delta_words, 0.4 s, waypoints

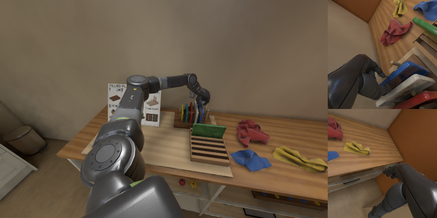R 529 300 1, 0 100 0, 86 0 51, 96, tips 15 -12 123, 21 106 124, 4 106 125, -13 107 122, -28 104 102. L 254 426 627, 7 96 27, -99 4 13, 9, tips 15 -30 124, 15 -63 125, 7 -45 65, -10 -40 59, -22 -41 54. Base. Head 60 36. Camera 613, -1 59 80, 100 2 0

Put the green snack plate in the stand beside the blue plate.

R down 1 near 1 tipaway 0 L right 1 up 20 near 23 ccw 13 open 1t500501500i499499500m499501508r500500504l500502504 B500500500
